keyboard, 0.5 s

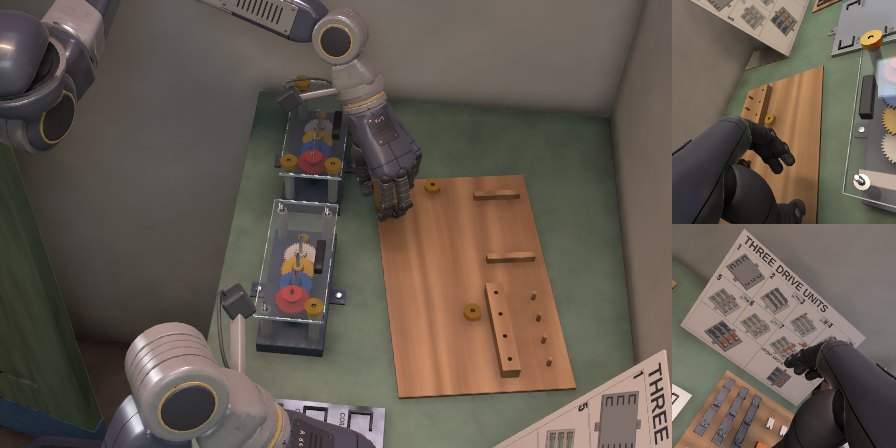R 4 861 396, 0 100 0, 100 0 -9, 96, tips 15 -12 123, 21 106 124, 4 106 125, -13 107 122, -28 104 102. L 70 1068 931, 0 100 0, -57 1 82, 34, tips 15 -22 125, 24 -72 126, 6 -72 125, -10 -41 66, -21 -39 60. Base. Camera 1166, 1 77 64, 100 -1 0

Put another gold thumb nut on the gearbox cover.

L> d25 f39 w54 q13 x1
